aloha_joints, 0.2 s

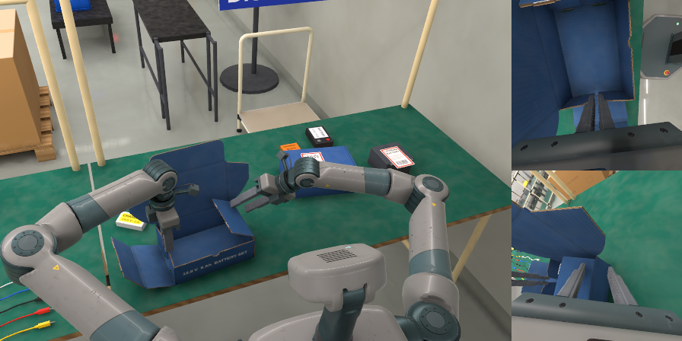R joints 92 35 -84 108 -98 51 -105, 658 18 98, 34 63 -69, 16 -77 -62, 53. L joints 113 47 -104 109 105 -88 -19, 560 256 84, 1 0 -100, -98 -20 -1, 8. Torso joints 513. Base. Camera -318 268 1077, 74 -22 -64, -25 -97 4
[1.977, 0.827, -1.816, 1.911, 1.841, -1.532, -0.325, 0.07, 1.600, 0.602, -1.474, 1.877, -1.702, 0.887, -1.840, 0.41, 0.513, 0.000, 0.000, 0.000]

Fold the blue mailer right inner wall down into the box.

[1.956, 0.830, -1.829, 1.913, 1.822, -1.515, -0.328, 0.10, 1.642, 0.527, -1.514, 1.935, -1.918, 0.958, -1.635, 0.42, 0.512, 0.000, 0.000, 0.000]
